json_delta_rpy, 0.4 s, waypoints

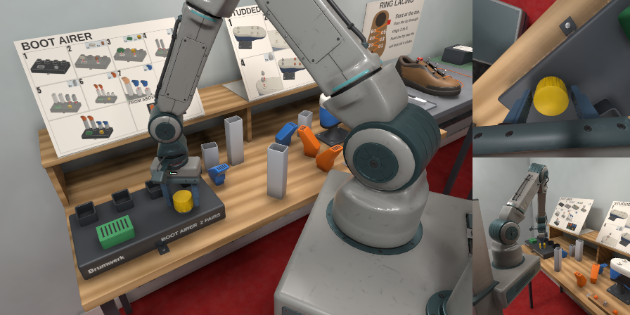R 499 39 77, 0 -3 -100, 92 39 -1, 60. Base. Camera 80 495 603, 41 -72 -56, -88 -46 -5

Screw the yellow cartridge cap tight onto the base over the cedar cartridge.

{"arm": {"position": {"x": -0.2, "y": -0.5, "z": -0.4}, "rotation": {"roll": 0.0, "pitch": 0.0, "yaw": 2.7}, "grip": 0.36}}
